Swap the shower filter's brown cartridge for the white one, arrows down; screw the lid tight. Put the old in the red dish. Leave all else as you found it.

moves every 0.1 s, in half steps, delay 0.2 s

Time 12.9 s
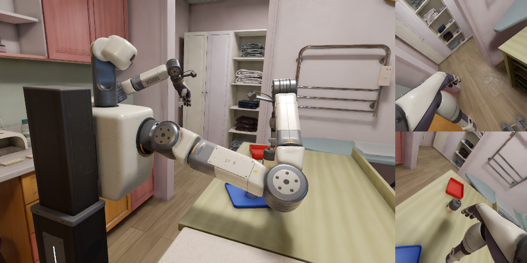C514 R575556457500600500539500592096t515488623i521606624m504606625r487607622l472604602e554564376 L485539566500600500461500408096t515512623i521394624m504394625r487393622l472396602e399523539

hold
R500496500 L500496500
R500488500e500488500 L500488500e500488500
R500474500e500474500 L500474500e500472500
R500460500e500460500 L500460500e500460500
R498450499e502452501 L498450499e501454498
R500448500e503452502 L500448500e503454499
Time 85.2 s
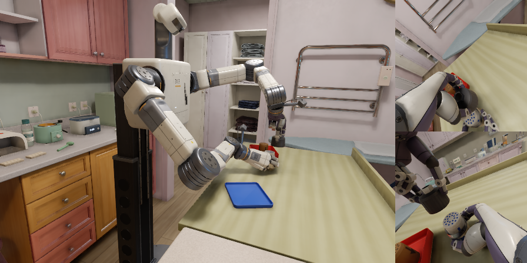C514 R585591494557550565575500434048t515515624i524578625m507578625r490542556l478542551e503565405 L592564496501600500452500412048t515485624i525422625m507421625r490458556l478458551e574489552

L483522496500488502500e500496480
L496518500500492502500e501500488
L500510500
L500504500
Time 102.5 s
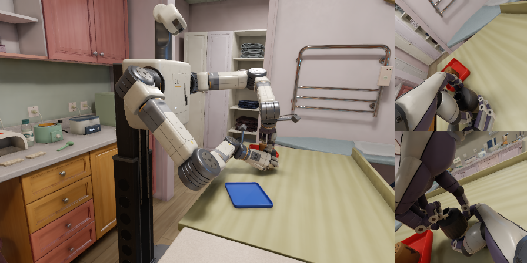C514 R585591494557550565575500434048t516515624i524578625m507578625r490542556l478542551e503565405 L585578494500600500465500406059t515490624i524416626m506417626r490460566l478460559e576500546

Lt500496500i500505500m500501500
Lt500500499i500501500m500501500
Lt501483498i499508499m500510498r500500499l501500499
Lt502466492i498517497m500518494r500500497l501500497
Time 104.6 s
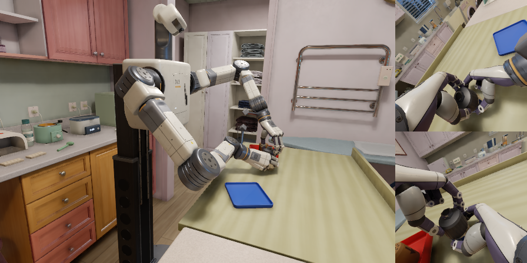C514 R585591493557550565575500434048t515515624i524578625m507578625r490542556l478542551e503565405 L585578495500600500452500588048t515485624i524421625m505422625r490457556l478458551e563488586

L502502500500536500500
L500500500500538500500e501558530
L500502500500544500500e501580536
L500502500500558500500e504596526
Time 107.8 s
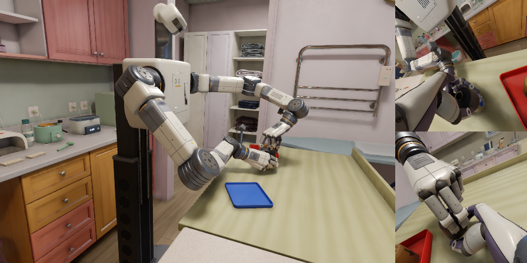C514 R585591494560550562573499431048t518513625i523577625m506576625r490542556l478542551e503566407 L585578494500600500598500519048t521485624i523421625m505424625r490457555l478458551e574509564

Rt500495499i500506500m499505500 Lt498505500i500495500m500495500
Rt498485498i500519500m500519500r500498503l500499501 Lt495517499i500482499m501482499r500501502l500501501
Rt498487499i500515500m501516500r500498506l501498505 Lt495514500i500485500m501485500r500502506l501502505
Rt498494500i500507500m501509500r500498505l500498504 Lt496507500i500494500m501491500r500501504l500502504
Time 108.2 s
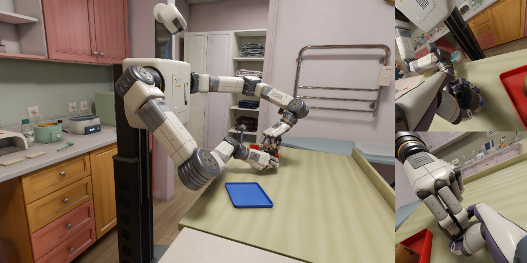C514 R585591494559550563573499432056t518509625i523580625m505579625r490542556l478542551e503566406 L585578494500600500598500518055t521489624i523417626m505420626r490457555l478458551e574509563

Rt498501501l500499503 Lm501496500r500501506l501502506
R502500500t499503501r500500502l501499503 Lt499498500r500501505
R500498498t499503501r500500502l501499503 L500498500r500501505l501500504
R493492489t500503500r500500502 L500484500t499499500m501496500r500500502
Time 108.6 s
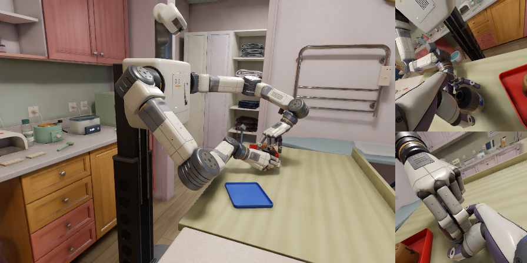C514 R585591494559550564574499433081t515497624i523594626m506594625r490540562l478539555e503566406 L585578494500600500598500518080t516501624i523405626m506409626r490459561l478461556e574509563

R482482478r500500502l500500502 L500464500m501496499r500500501l500500501
R466470461r500500502e481486454 L500438500
R453458450t500499500r500500502e476480440 L504422500m500501500
R450448444e472476434 L520418504
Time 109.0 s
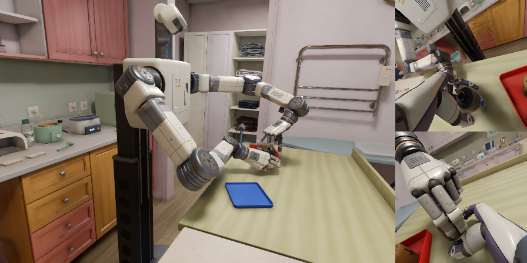C514 R583589491559550563574499432077t515501624i523593626m506594625r490540565l479538559e501565401 L585574494500600500598500518080t515500624i523406626m507405625r490460566l479461560e574507564

R453448450e472478442 L541428512
R466458461e480480456 L564438518m499501500
R480474476 L574448519
R491486489 L562464514
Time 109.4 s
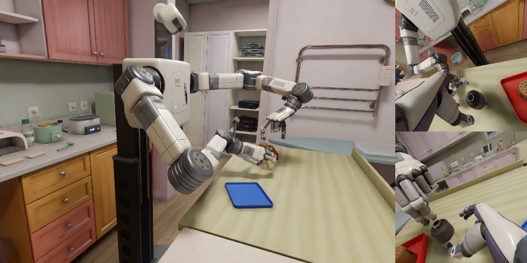C514 R574580481559550563574499433078t515500624i523593626m506593625r490540566l479539559e497561392 L589560495500600500598500518079t515500624i523406626m507406625r490460566l479461560e574502564

R497494494 L541476510e504486478
L521488506
hold
hold
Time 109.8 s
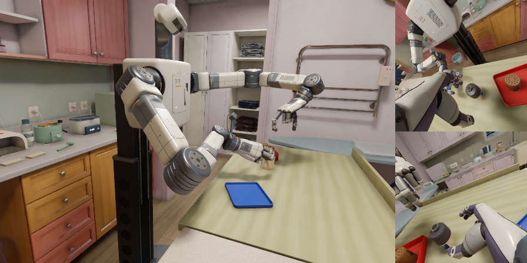C514 R571576478559550563574499433078t515500624i523593626m506593625r490540566l479539559e495559388 L601552498500600500598500518079t515500624i523406626m506406625r490460566l479461560e575499560

hold
L502500500
hold
R498500500 L500500500
hold
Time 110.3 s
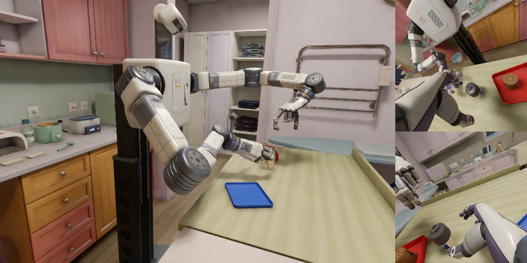C514 R571576478559550564574499433078t515500624i523593626m506593625r490540566l479539559e495559388 L602551499500600500598500518079t515500624i523406626m506406625r490460566l479461560e575498559

hold
hold
hold
hold
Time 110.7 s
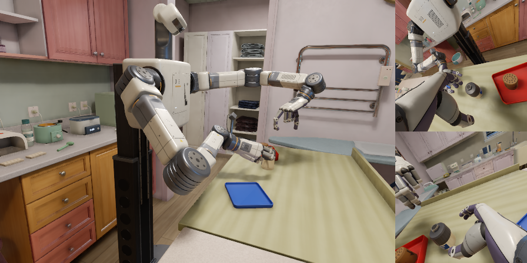C514 R571576478559550564574499433078t515500624i523593626m506593625r490540566l479539559e495559388 L602551499500600500598500518079t515500624i523406626m506406625r490460566l479461560e575498559

hold
hold
hold
hold
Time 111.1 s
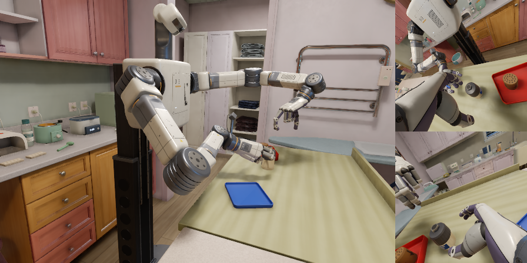C514 R571576478559550564574499433078t515500624i523593626m506593625r490540566l479539559e495559388 L602551499500600500598500518079t515500624i523406626m506406625r490460566l479461560e575498559

hold
hold
hold
hold
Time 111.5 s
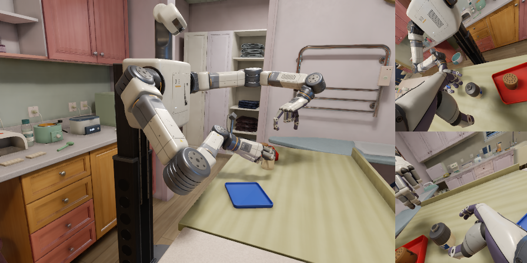C514 R571576478559550564574499433078t515500624i523593626m506593625r490540566l479539559e495559388 L602551499500600500598500518079t515500624i523406626m506406625r490460566l479461560e575498559

done
